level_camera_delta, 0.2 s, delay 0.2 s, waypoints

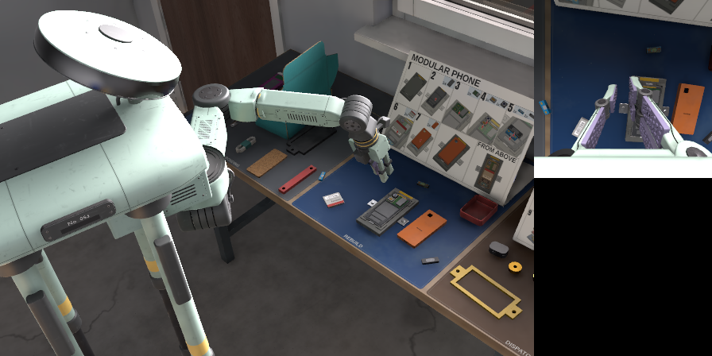R 148 1231 1369, 25 95 20, 73 -5 -68, 19. Base. Camera 1315, -9 66 74, 99 13 0

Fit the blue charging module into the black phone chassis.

R421495548507491491500 B499500500
